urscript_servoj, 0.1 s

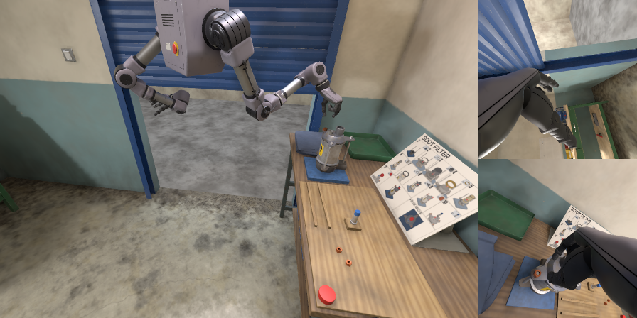R joints 24 -6 91 -37 -93 50, 556 -315 1144, 0 0 -100, 54 -84 0, 14, tips 15 26 124, 22 67 126, 5 44 74, -11 40 66, -27 38 59. L joints -57 12 115 -43 -111 73, -87 464 1054, -83 26 -49, -21 -96 -16, 96, tips 15 12 123, 26 -105 124, 5 -106 125, -16 -106 122, -40 -102 103. Torso joints 682. Base. Camera -399 -910 1543, 48 69 -54, 83 -56 1
servoj([0.4208, -0.1105, 1.5932, -0.6384, -1.6150, 0.8652]) # right
rq_move(218) # right
set_thumb([0.015, 0.026, 0.124]) # right
set_index([0.022, 0.067, 0.126]) # right
set_middle([0.005, 0.044, 0.074]) # right
set_ring([-0.011, 0.040, 0.066]) # right
set_little([-0.027, 0.038, 0.059]) # right
servoj([-1.0027, 0.2180, 2.0040, -0.7531, -1.9385, 1.2750]) # left
rq_move(0) # left
set_thumb([0.015, 0.012, 0.123]) # left
set_index([0.026, -0.105, 0.124]) # left
set_middle([0.005, -0.106, 0.125]) # left
set_ring([-0.016, -0.106, 0.122]) # left
set_little([-0.040, -0.102, 0.103]) # left
set_torso([0.682])
set_base([0.000, 0.000, 0.0000])

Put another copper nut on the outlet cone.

servoj([0.3485, -0.0532, 1.7490, -0.5983, -1.7003, 0.8288]) # right
set_thumb([0.015, 0.027, 0.124]) # right
set_index([0.022, 0.066, 0.125]) # right
set_middle([0.005, 0.043, 0.073]) # right
set_little([-0.027, 0.037, 0.059]) # right
servoj([-1.0037, 0.2182, 2.0049, -0.7529, -1.9387, 1.2751]) # left
set_base([0.000, 0.000, -0.0001])
